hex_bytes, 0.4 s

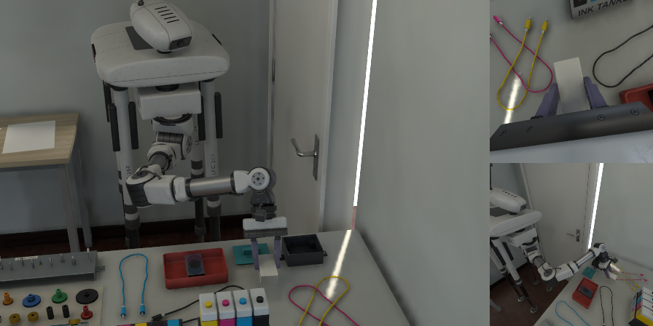R 55 979 1278, 6 86 -50, -99 0 -11, 44. Camera 1059, 0 47 88, 100 0 0

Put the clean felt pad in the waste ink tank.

70B65E6ACAA08073759D0
